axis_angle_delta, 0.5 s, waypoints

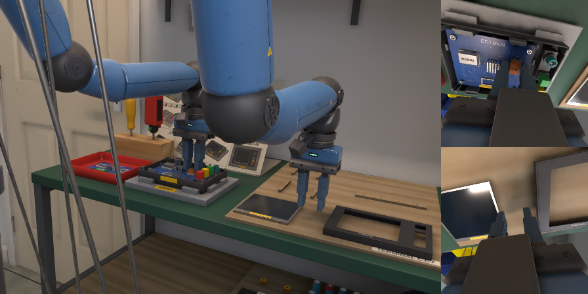R 477 -258 49, 0 0 -100, 0 -100 0, 30. L 527 61 59, -1 0 -100, -1 -100 0, 22. Base. Camera -306 -431 357, 87 43 -25, 46 -89 4

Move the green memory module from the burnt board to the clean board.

right rotation: -0.63 -0.11 -0.77 0.1
left position: -1.5 5.9 2.7; rotation: -0.13 -0.45 0.88 0.3; gripper: 4.4
base: 0.0 0.0 0.0
